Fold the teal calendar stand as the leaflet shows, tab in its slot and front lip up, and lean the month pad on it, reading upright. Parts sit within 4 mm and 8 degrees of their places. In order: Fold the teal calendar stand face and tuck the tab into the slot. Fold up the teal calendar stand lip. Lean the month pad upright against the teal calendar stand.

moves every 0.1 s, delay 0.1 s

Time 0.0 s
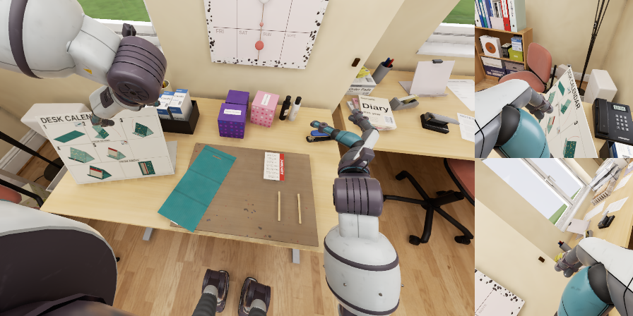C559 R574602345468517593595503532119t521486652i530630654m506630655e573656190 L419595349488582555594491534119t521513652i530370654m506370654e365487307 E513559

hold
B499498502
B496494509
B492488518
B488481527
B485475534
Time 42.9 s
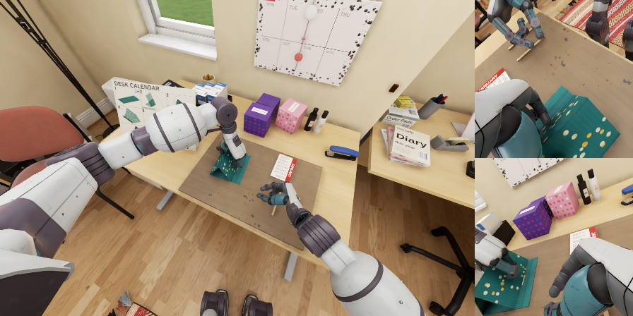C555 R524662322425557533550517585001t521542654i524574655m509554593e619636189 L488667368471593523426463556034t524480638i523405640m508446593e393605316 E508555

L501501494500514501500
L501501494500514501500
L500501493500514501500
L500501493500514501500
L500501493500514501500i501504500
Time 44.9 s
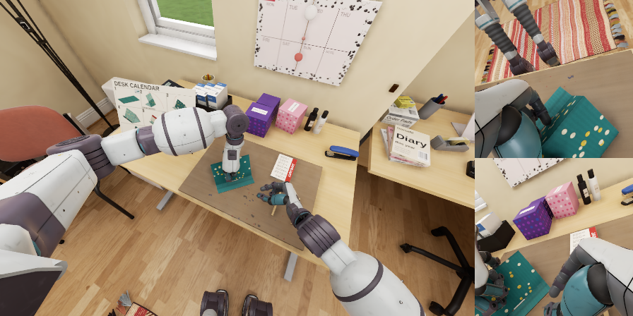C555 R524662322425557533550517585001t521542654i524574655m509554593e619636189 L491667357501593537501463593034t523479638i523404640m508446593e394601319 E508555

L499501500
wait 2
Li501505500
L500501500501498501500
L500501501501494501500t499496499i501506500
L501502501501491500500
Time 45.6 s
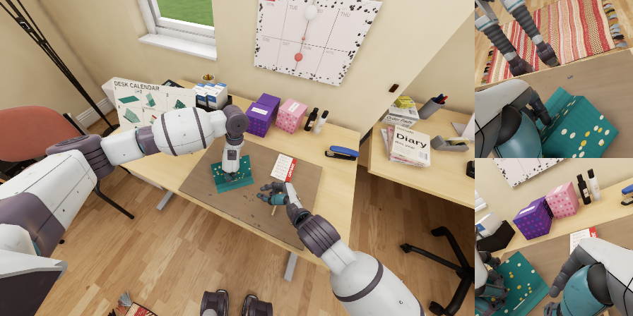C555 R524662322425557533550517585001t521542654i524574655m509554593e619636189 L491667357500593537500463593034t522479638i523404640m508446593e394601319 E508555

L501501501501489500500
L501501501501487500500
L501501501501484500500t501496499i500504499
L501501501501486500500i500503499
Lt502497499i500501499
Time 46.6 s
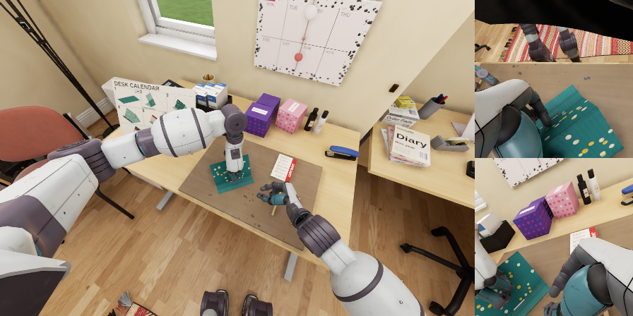C555 R523662322425557533550517585001t521542654i524574655m509554593e618636189 L491667357490593536475463589031t524478638i524407639m508446593e394604318 E508555

R484516507500498500500 L499506500498500499500t500498500i499499500
R482518508500497500500 L499505500494500498500i499499500
R480520508e488512513 L498503502489500496500i500499500
R480521509500498500500e486512513 L498499505484500495500i500499500
R481518511500498500500 L497495510482500494500t501497501
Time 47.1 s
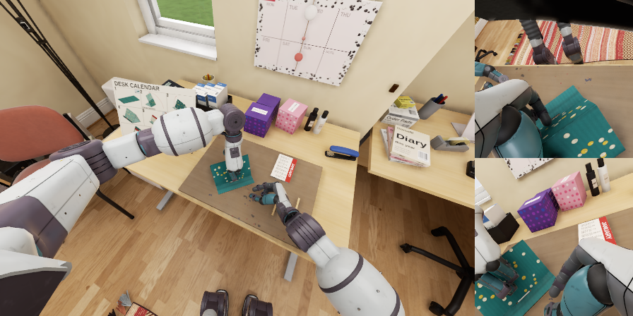C555 R516670325424557530547517587001t521542654i524574655m509554593e613641193 L491668357493596528473471592034t524479638i523405640m508445593e395604317 E508555

R485511515 L495492515482500494500
R488508516 L496494513486500495500
R493505516 L498498507t500497500m500502499
R496504512
R498503508 L500502500499500500500
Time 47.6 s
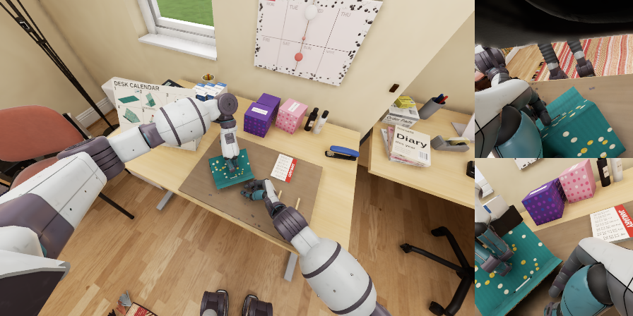C555 R508677332423557529546517587001t521542654i524574655m509554593e605647201 L490664361502600503472497596034t524479639i523405640m508445593e399604320 E508555

R498502504
Ri500500501
Ri500501501
hold
Lt499497499
R499501501 L501504499503499501500
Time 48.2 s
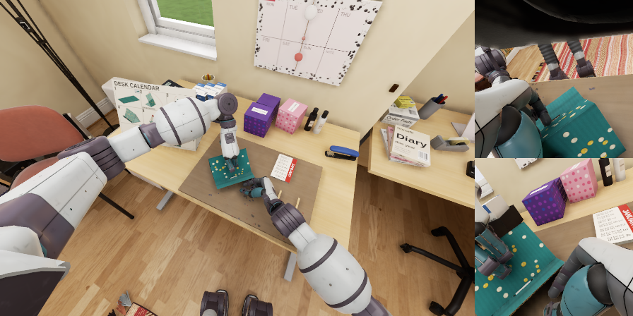C555 R507677334423557529546517587000t521542654i524572655m509554593e604648202 L490664361502600503473498596034t524479639i523405640m508445593e399604320 E508555

R499500502i499502501 L502506495509499503500
R499499502 L503508492513500505500
Ri499503501 L503508491515500505500m500501501
R499499502 L503508492514500505500
R499498502i499504500 L503508493511500504500
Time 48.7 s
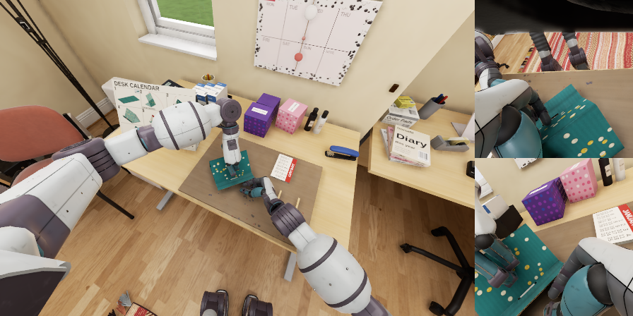C555 R507677334423557529546517587000t521542654i524571655m509554593e604648202 L490666359494597523473476593034t524480638i523404640m508447592e395604318 E508555

R499497503i499505500 L503508494510500504500m500500501
R498496503 L502506495510500504500
R498495504 L502504496507501502500m500499500
R498495506i499504501 Lt497495499i500502501
R497495508 L501504499500500500500t497494498
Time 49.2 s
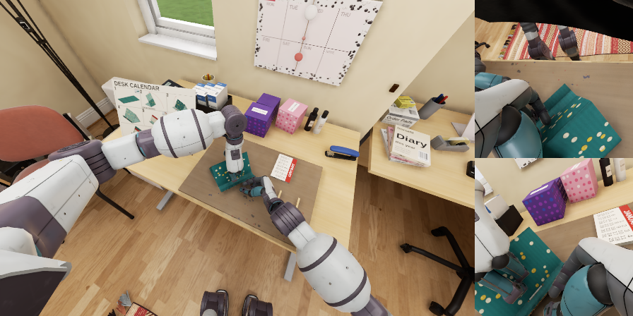C555 R507676335423557529546517587001t521542654i524573654m509554593e604648204 L491668358489592538475461588036t525481639i523403639m508446593e394604317 E508555

R496496511 L501504499498500500500
R496497513 Lt497493498
R496499513 Lt496493497
R496500512i499505502e499502514 Lt496492497i500503500
R497499510i499506502e500501512
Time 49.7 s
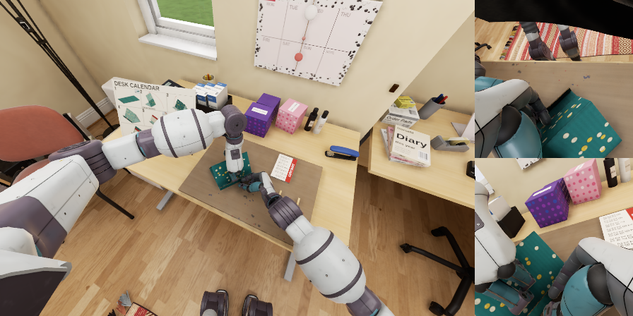C555 R505675340423557529546517587000t521542654i524572654m509554593e602649209 L491668358489593536474463589036t524481639i523403640m508446593e394604317 E508555

R499499507i499507502e499501507 L501504498
Re498501503
R500500503 Lt497492497i501504500
hold
R500497501i499507502 Li501505500
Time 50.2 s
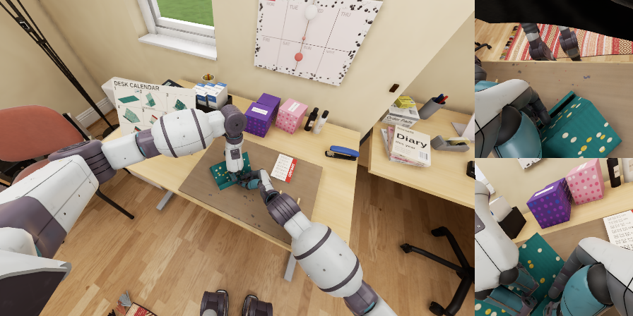C555 R504674342423557529546517587001t521542654i524573655m509554593e602649211 L491668358490593536474463589035t524480639i523403640m508446593e394604317 E508555

R501492499
R503488496i499505501 Lt496491497
R505486491
R507486485i500501500 Li501506500
R510488479i500497499
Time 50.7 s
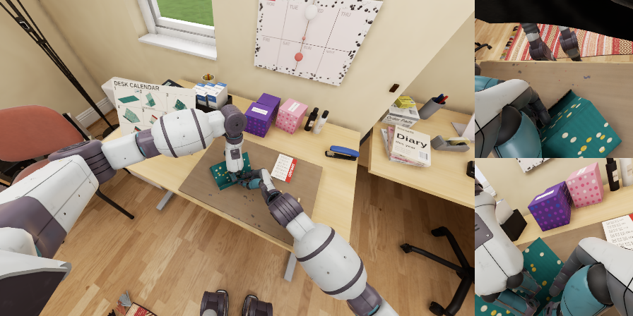C555 R506669339423557529546517587004t521542654i523579656m509554593e604648208 L491668357490593535474463589035t523480639i523403640m508446593e394604317 E508555

R514491474i501495499
R518491470e524483474 Li501507499
R516493476e522483479 Lt498491496
R508497488e511491490
Re503498498 Li501508499
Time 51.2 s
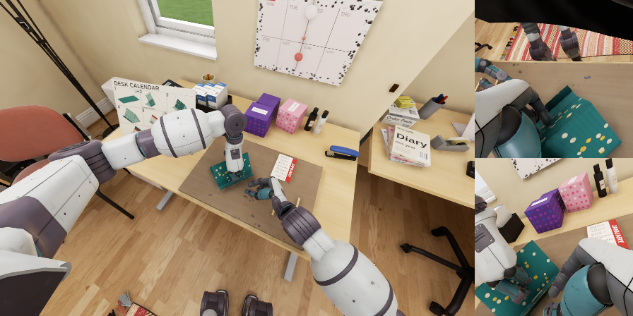C555 R513664326423557529546517587001t521542654i524574655m509554593e613642197 L491668358490593535474463589035t522479638i523403640m508446593e394604317 E508555

hold
Li501509499
hold
R500502501500499500500 Lt499491497i501510499
R499510507500496500500
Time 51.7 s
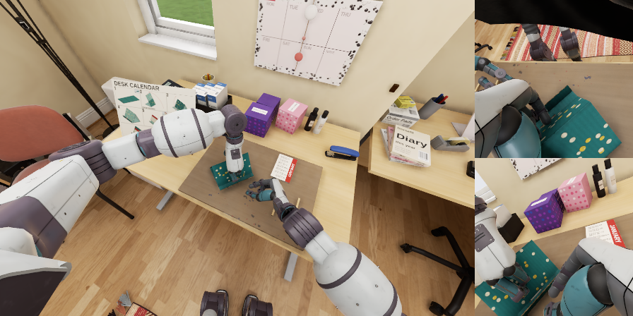C555 R513664326423557529545517587001t521542654i524574655m509554593e614641197 L491668357490593535474463589035t522479638i523402640m508446593e394604317 E508555

R498519513500493500500 Li502511499
R498522516499492500500 Lt500491498
R497519516499492500500
R495514516 Lt500491497i502512498
R494510515
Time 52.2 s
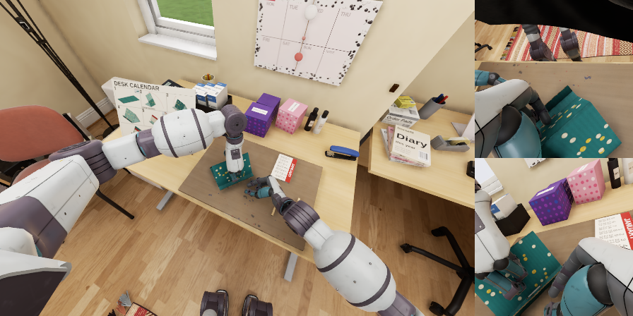C555 R511673332420557519535517592001t521542654i524574655m509554593e618640209 L491668357490593535474463589035t522479638i523403640m508446593e394604317 E508555

R493505514 Lt500491497
R493500514
R494499513 Li502513498
R494498511i500501500
R494499511 Lt501491497
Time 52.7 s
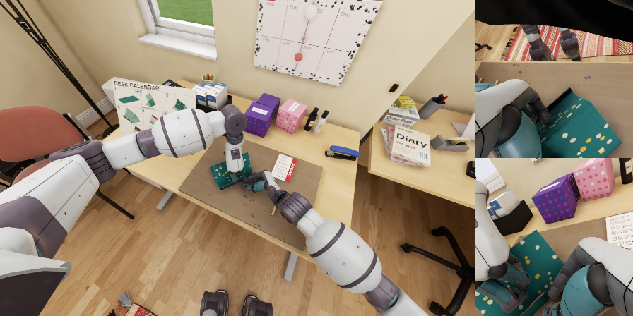C555 R508675339420557519535518592000t521542654i524572655m509554593e614642216 L491668357490593535474463589035t523480638i523403640m508446593e394604317 E508555

R495499511 Li502514498
R496500509i499504501
R497500507i499505501 Lt500490497
Ri499506501e501499506
R499501503i499507502 Li502514497
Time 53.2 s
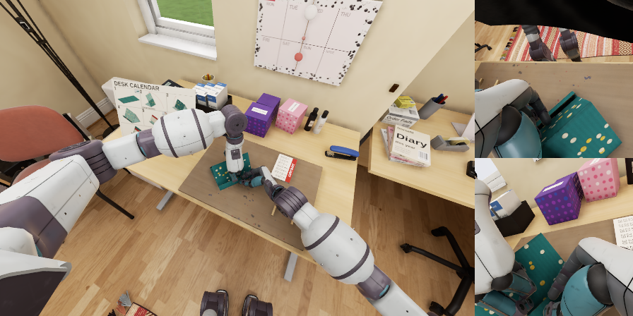C555 R506674343420557519534518592000t521542654i525570654m509554593e612643219 L491668357490593535474463589035t523480638i523403640m508446593e394604317 E508555

R499501502i499508502
R499500501i498509502 Li502515497
R500495500
R501490498i499509502
R504487493i499507502 Lt500489497
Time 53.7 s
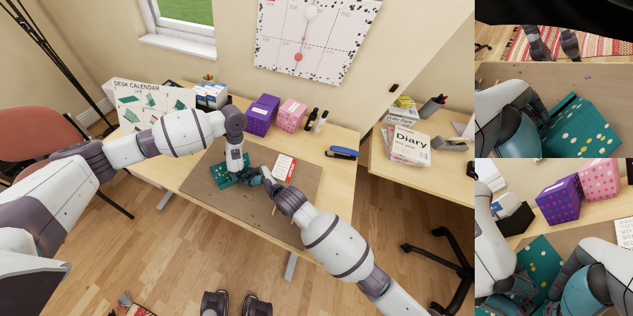C555 R506673343420557519535517592001t521542654i524574655m509554593e613643220 L491668357490593535474464589034t523480638i523404640m508446593e394604317 E508555

R507487487i500502501
R511488482i500496499
R515490478i501494499 Lt500489496
R519491474
R521492474
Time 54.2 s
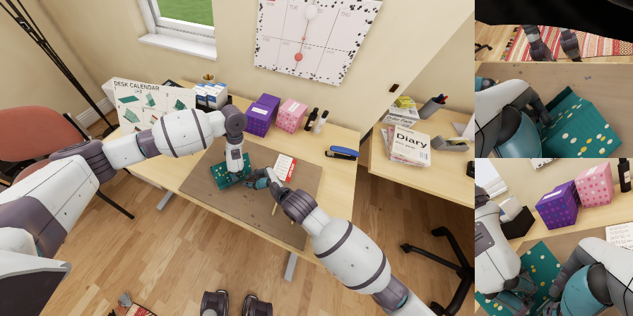C555 R512666334421558519535517592002t521542654i524575655m509554593e621637211 L491668357490593535474464589034t523480638i523404640m508446593e394604317 E508555

R514495483500499500500 Lt500488496
hold
R500501501
hold
hold
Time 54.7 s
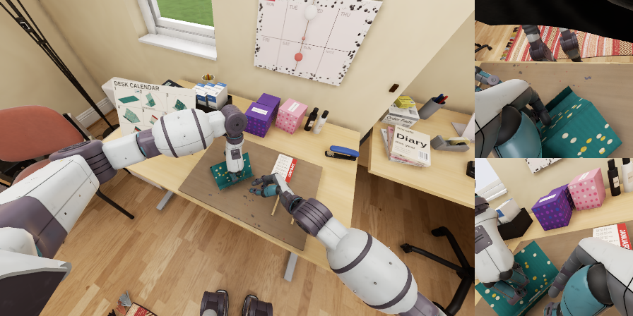C555 R516664328420558519534517592001t521542654i524574655m509554593e625634207 L491668357490593535474464589034t523480638i523404640m508446593e394604317 E508555

hold
R502491503499500496500t500498500i499502500e504497510 L499495500
R505482508498500491500t500494500i499506500e505496521 L499485500
R509478519498500486500t501491500i499509500e505496535 L498474501
R513482527497500483500t501489500i499511500e503496545 L498467502t501494499i501505499e495484507
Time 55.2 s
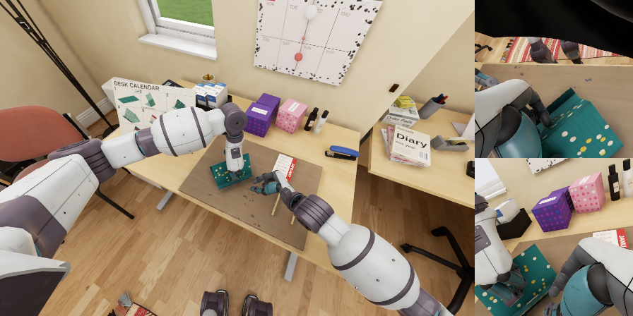C555 R518661330424563518535516592004t521540654i524576655m509554593e626633211 L491664357489593535474463589024t523474636i525413639m508446593e394603318 E508555

R517486532496500482500t501489500i499511500e500495550 L497463503t500502502i499496501
R519493534496500481500t500488499i499511499e498495550 L495463504t500509503i498489502
R518498534496500481500t500488499i499511499e495496548 L488468507t500510503i498488502
R518501534496500481500t500488500i499511500e492496546 L481473512t499507502
R517504534496500481500t500489500i499511500e490495544 L473482517
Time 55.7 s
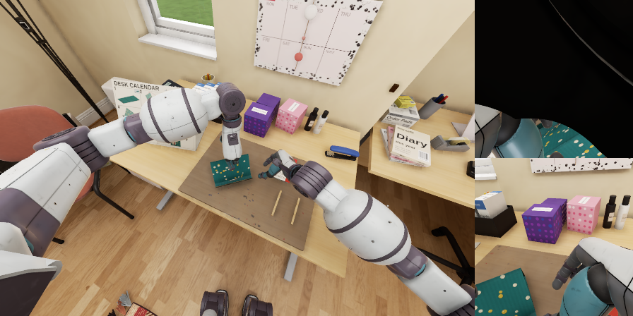C555 R529656348451586513540509591032t522522653i522594654m509554593e625630240 L487644359489592536475462589031t523477638i524407640m508446593e389593321 E508555

R517508533496501481500t500490500i500510500e488495541 L470491519
R516512531496501481500e487495538 L468497520
R515515529497500482500 L470502519t501500499
R512518523498500487500i500501500 L474506516
R508519516499500492500 L479507513t501500500
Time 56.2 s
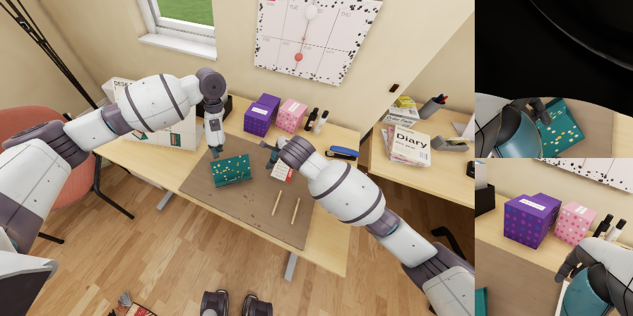C555 R540663365482598507542501591050t522510653i522606655m509554593e619628258 L471641369490593536474463589033t523479638i523405640m508446593e380589318 E508555

R505517508499500496500 L486508508
R503513504 L492508504
R501507501
L499502501
hold
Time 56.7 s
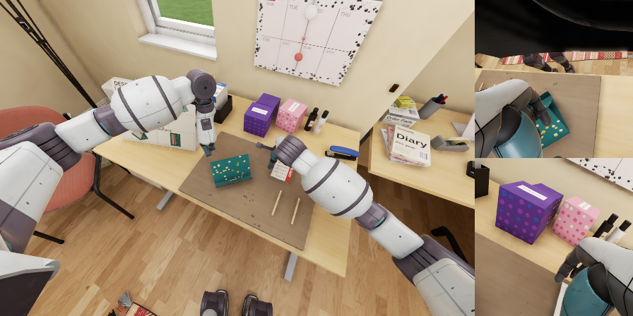C555 R542669368487599506542500591050t522510653i522606655m509554593e617629259 L465644373489593536474463589033t524479639i523405640m508446593e378589316 E508555

hold
hold
hold
L500499499
hold
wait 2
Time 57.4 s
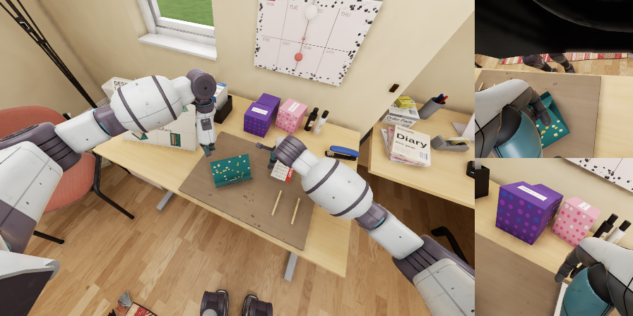C555 R542669368487599506542500591050t522510653i522606655m509554593e617629259 L465644373489593536474462589033t524479639i523405640m508446593e378589316 E508555

R500509500
R500517500
R499517500e498503497
R500511500501501499500e500501499
R503505499
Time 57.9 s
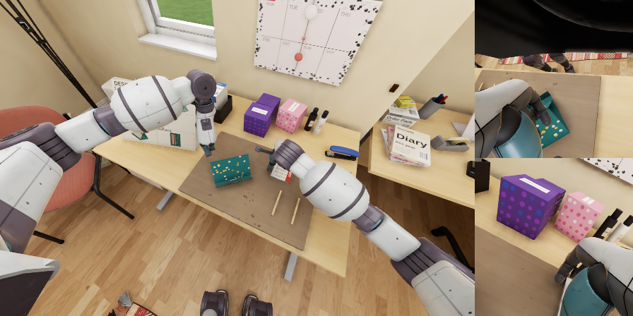C555 R542675368487599506542500591050t522510653i522606655m509554593e617630258 L465644373489593536474462589033t524479639i523405640m508446593e378589316 E508555

R506502496500499500500
R508500494500493500500
R508500491500487500500
R509500490500485500500
R510500491500485501500
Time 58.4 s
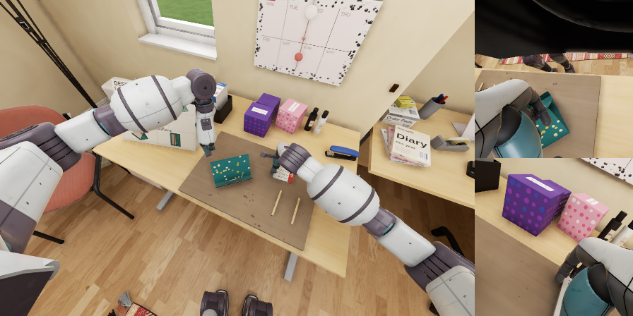C555 R545676365488599505531499595050t522510653i522606655m509554593e622628254 L465644373489593536474462589033t524479639i523405640m508446593e378589316 E508555

R515500492500486501500
R522500492500489500500
R527501494500494500500t499500501e524480487
R527501496
R521500498500499501500
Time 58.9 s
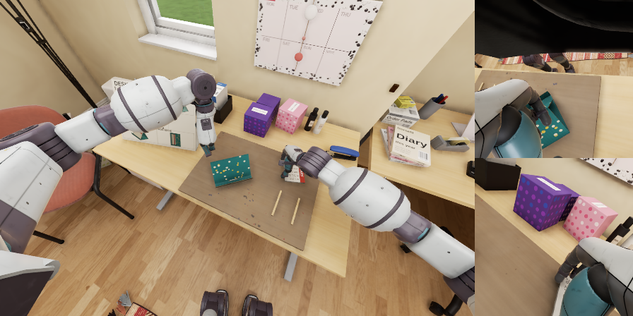C555 R556676361487599503513499599050t521510654i522606655m509554593e636617247 L465644373489593536474462589033t524479639i523405640m508446593e378589316 E508555

R515501498
R508500499t500499499i500499500 L500500500
R503500500t500503499i500494500m500500498
Rt500508500i500490500m500499496
Rt500510500
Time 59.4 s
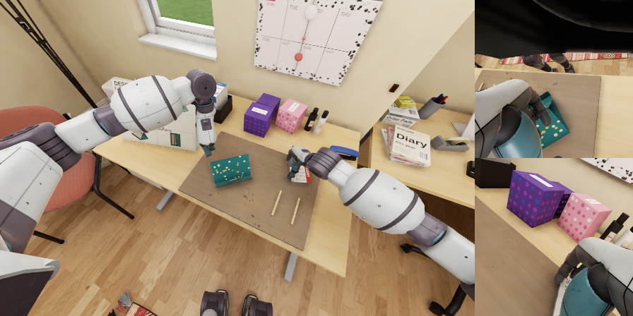C555 R560676360486599502512499599045t522512653i522601655m509554591e639615245 L465644373489593536474462589033t524479639i523405640m508446593e378589316 E508555

R501500500t500504500i500499500m500500496
R507500499499497500500t500499500i500504500m500500496
R515500498499494500500t500496500i500505500m500500496
R521500498500495500500t500496500i500504500m500501497
R524500498t500496500i500503500m500501500
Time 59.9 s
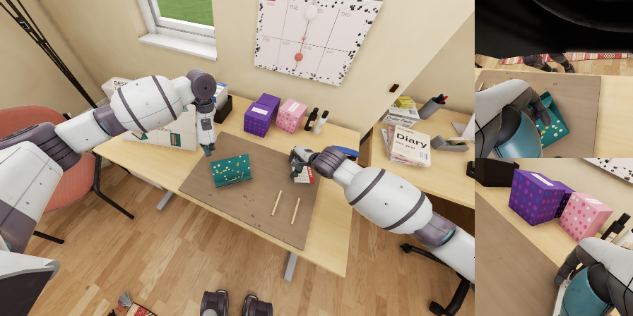C555 R565676360486599501507500600042t522515653i522601655m509554586e641612244 L465644373489593536474462589033t524479639i523405640m508446593e378589316 E508555

R525500498i500503500m500501502
R524500499t499498500m500500503
R519501499500499500500m500500503
R514500499500498500500t499499500m500500503
R508500499
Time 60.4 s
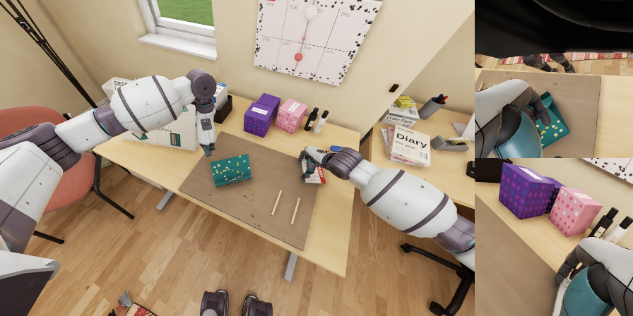C555 R576676359486599501505500600047t522512653i522604655m509554588e647606239 L465644373489593536474462589033t524479639i523405640m508446593e378589316 E508555

Rt500499500
R497499500i500501500m500500501
R495496500e500498504
R497489500t500498500i500501500m500500503
R503483500i500501500
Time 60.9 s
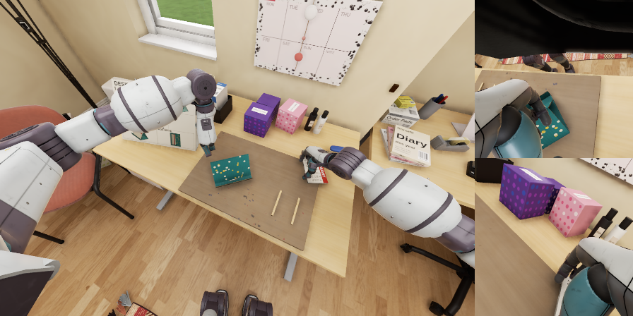C555 R576673359486599501504500600048t522511653i522605655m509554591e649604239 L465644373489593536474462589033t524479639i523405640m508446593e378589316 E508555

R506487499499500499500
hold
R501500500500500499500
hold
hold
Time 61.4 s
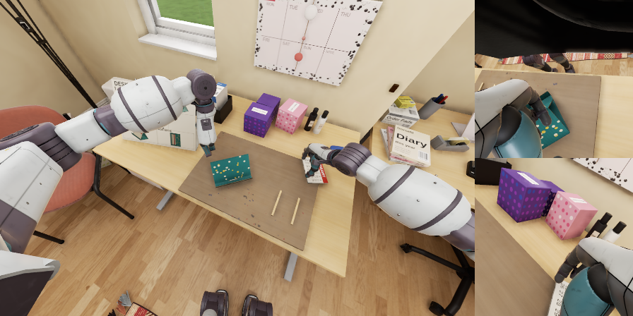C555 R578670359488599501504500600050t522510653i522606655m509555593e650602239 L465644373489593536474462589033t524479639i523405640m508446593e378589316 E508555

R511499500500499498500
R521498500500498496500
R526497501500498495500
R526497501500499494500
R526497501499499494500
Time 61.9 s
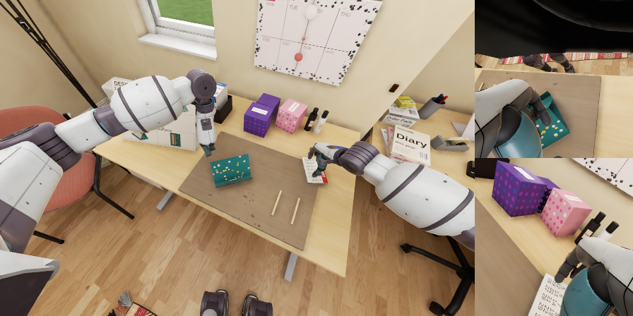C555 R587669359494600501502500600050t522510653i522606655m509555593e652598238 L465644373489593536474462589033t524479639i523405640m508446593e378589316 E508555

R524498501499498495500
R515499500500499497500
hold
hold
hold
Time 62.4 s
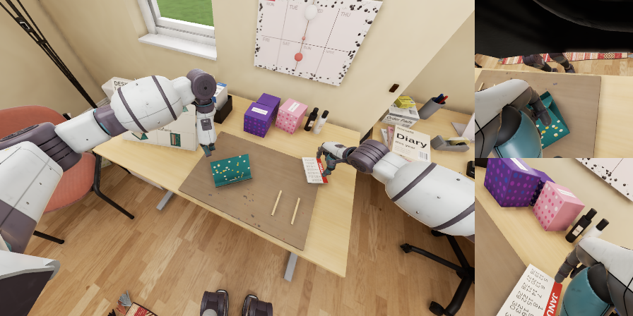C555 R595668359500600500501500600050t522510653i522606655m509555593e654595236 L465644373489593536474462589033t524479639i523405640m508446593e378589316 E508555

Rt500498500i500504499m500500501
Rt500485500i501518496m499505515
Rt500466493i504535489m497533540
Rt500455482i507543481m497572542
Rt500463480i507536480m498593523
Rt498478483i504520487m500573500
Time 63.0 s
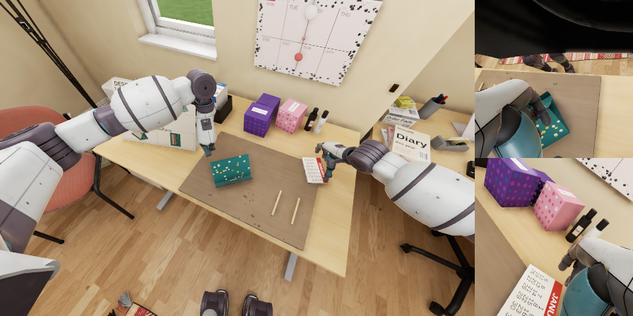C555 R595668359500600500501500600119t522470644i527646641m505603639e654595236 L465644373489593536474462589033t524479639i523405640m508446593e378589316 E508555

Rt500491491i502508494
Rt500497495m500514494
hold
Ri500501499
R500503500t500503503i500496504m500496504
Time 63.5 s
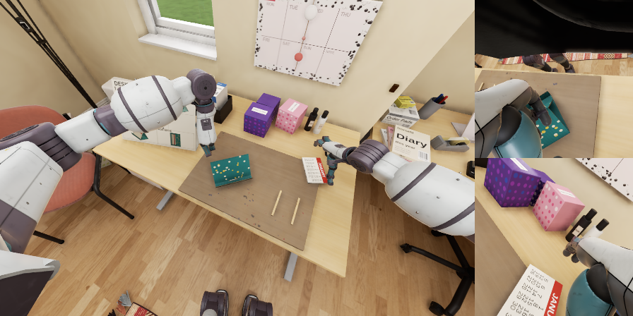C555 R595668359500600500501500600119t521456630i530659631m506660632e654595236 L465644373489593536474462589033t524479639i523405640m508446593e378589316 E508555

R501508500t501505504i500495505m500495505
R501512499t500505504i500495505m500495505
R501512499t500504504i500494505m500495505
R502512500t500505506i500494505m500495505
R502511500i500495505m500495505
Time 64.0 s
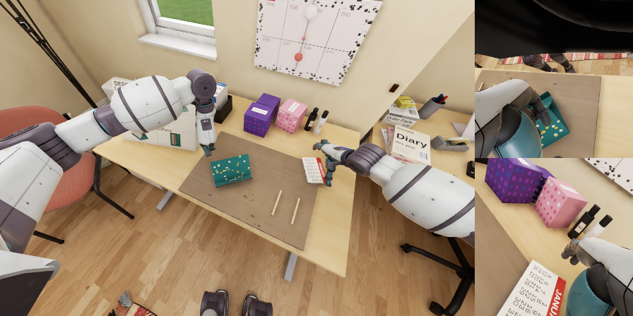C555 R595673359500600500501500600119t521461635i530654637m506654638e653596236 L465644373489593536474462589033t524479639i523405640m508446593e378589316 E508555

R501511500500501500500t500506505i500495504m500494504
R500510500t500508505i500495504m500494504
R499510500t500509505i500494504m500494504e498502502
R500510500t500506503i500495504m500495504
R500507500t500500501i500496502m500498500
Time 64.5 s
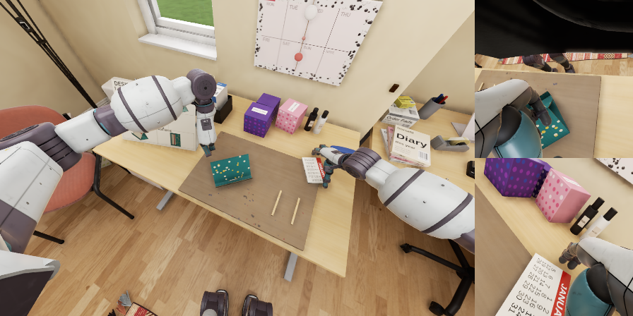C555 R596679359500600500501500600119t521473644i530644644m506645645e652599236 L465644373489593536474462589033t524479639i523405640m508446593e378589316 E508555

R500504499t500493496i500499501m500499501
Rt500501500i500495502m500497501
Rt500514505i500488505m500493503
Rt500500499i500501500m500500501
Rt500498499i500501500m500499502
